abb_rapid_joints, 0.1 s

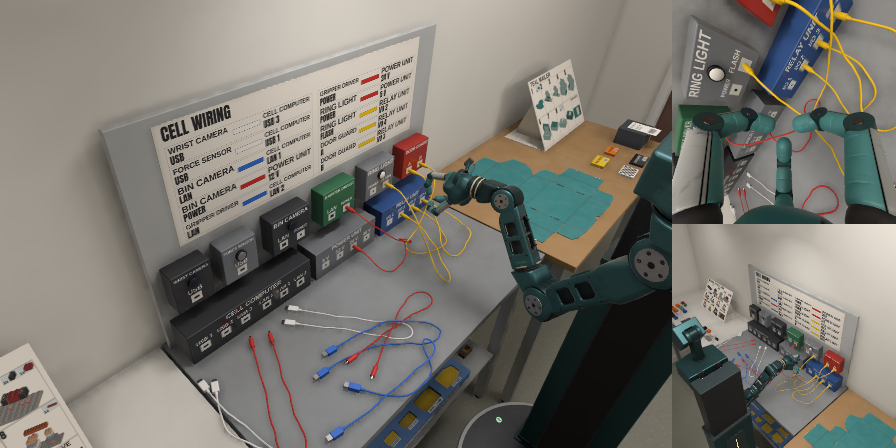R joints 110 27 112 25 -54 164, -53 -581 200, 0 -74 -68, 0 68 -74, 23, tips 0 -20 136, 17 10 137, -17 10 137. Torso joints 584. Base. Camera 957 9 976, -57 -55 -61, -70 72 1
MoveAbsJ [109.8,27.0,111.6,24.7,-54.1,163.9], vmax, fine, tool0;
g_MoveTo 23.1;
Set_thumb [0.0,-19.8,136.5];
Set_index [17.2,9.9,136.8];
Set_middle [-17.3,10.0,136.7];
Set_torso [584.3];
Set_base [0.0,0.0,0.0];

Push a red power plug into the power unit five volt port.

MoveAbsJ [109.1,26.9,112.0,23.9,-54.1,164.2], vmax, fine, tool0;
g_MoveTo 23.3;
Set_thumb [0.0,-20.4,137.1];
Set_index [17.0,9.8,136.9];
Set_middle [-16.9,10.3,136.6];
Set_base [27.3,0.0,0.0];
